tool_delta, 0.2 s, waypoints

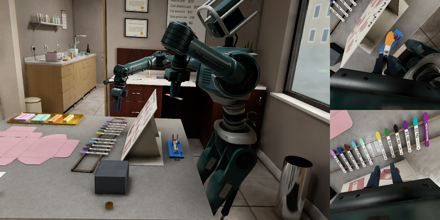R -242 384 1315, -10 99 2, 15 -1 99, 28. L 55 250 1137, -9 99 12, 86 1 51, 12. Base. Camera 547, 1 28 96, 100 -5 0

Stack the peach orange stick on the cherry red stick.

R531496554501500491500 L500533553496502519488 B500500500
